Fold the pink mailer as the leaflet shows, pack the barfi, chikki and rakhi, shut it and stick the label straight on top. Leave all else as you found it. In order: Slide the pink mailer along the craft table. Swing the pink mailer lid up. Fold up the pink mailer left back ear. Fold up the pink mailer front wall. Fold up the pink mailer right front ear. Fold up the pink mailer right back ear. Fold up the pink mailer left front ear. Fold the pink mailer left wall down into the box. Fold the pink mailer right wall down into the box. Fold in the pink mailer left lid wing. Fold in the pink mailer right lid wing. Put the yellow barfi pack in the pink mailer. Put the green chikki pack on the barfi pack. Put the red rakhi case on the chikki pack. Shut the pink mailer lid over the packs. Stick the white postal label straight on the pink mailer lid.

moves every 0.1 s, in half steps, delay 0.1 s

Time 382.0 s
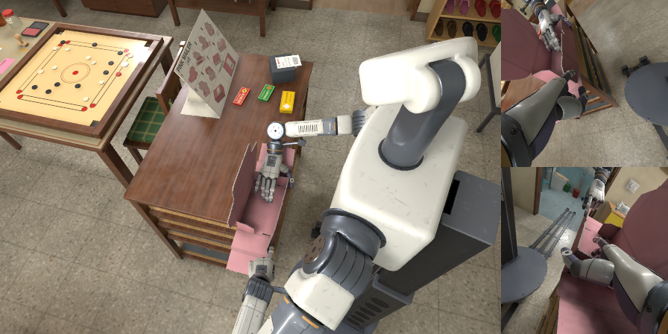C557 R512784409511597476464482409062t579557592i526643597m504624624r487615619l461623585e589725437 L499781321500600493494493400000t533422595i528357597m505460564r490463559l478462554e481684235

L454492556489516501500i497500500
L465498562494520501500i496499500
L481502567498516499500i495499499
L502504567501512498500i496498498
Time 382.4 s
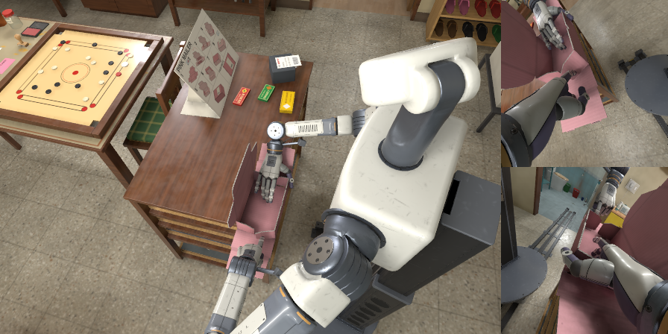C557 R511784409511597476464482409062t579557592i526643597m504624624r487615619l461623585e590725437 L490779333498599485484485403000t533422595i526357598m505460564r490463559l478462554e470686250

L518506564500512500500i498498497
L534508556500512500500i502497496
L547508546500510500500i507497495
L546506530500508500500i510498496
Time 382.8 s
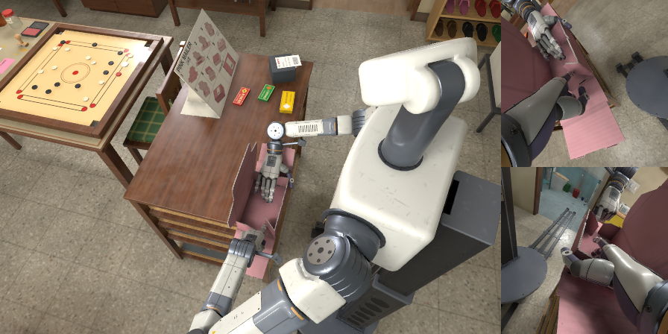C557 R512784409511597476464482409062t579557592i526643597m504624624r487615619l461623585e590725437 L493780343497599486476485404000t533422595i523356596m505460564r490463559l478462554e467690258

L525502513i511500498
Li508503502
Li506504504
Li502504506
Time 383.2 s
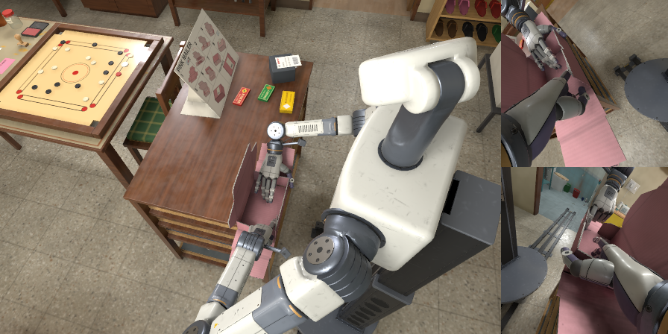C557 R512784409511597476464482409062t579556592i526643597m504623624r487615619l461623585e590725437 L498781347496599486474485405000t533422595i530356594m505460564r490463559l478462554e468694261

Li499504506
Li496504505
Li495502503
L487502494500500500500i495499499
